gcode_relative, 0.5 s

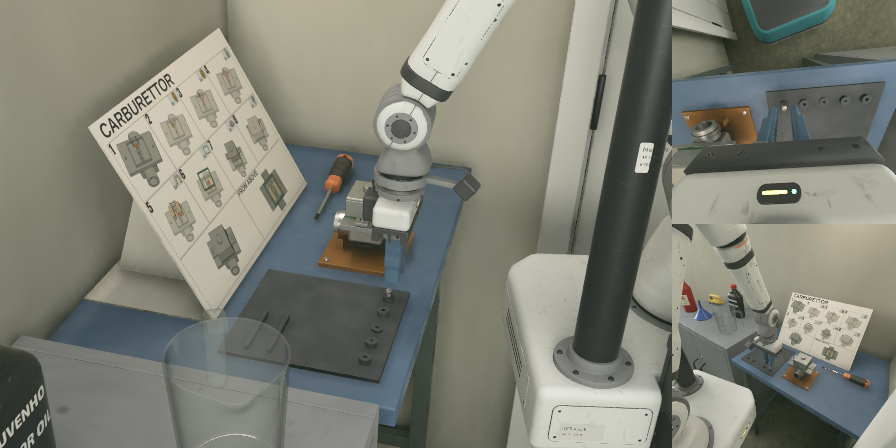R 125 372 52, 1 1 -100, -97 22 0, 18. Base. Camera -892 428 699, 87 2 -49, 3 -100 2

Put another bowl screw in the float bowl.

G91 G1 X-0.1 Y-0.1 Z-4.6 A0.0 B-0.1 C0.3 S18.5
